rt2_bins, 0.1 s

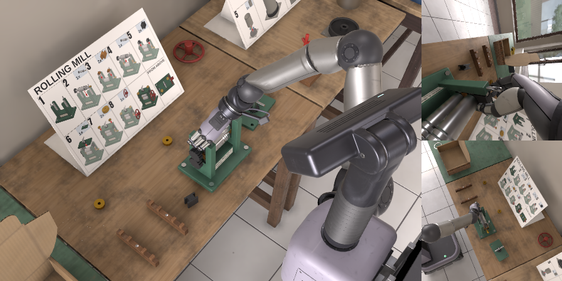R 486 -145 160, 45 0 -89, -3 100 -1, 30, tips 15 20 106, 18 63 107, 3 62 106, -10 70 102. Base. Camera -21 465 1241, 37 -46 -81, -78 -63 0

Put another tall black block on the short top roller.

0 128 128 128 128 128 128 124 126 127 127 128 127 127 128 127 127 128 128 128 128 128 128
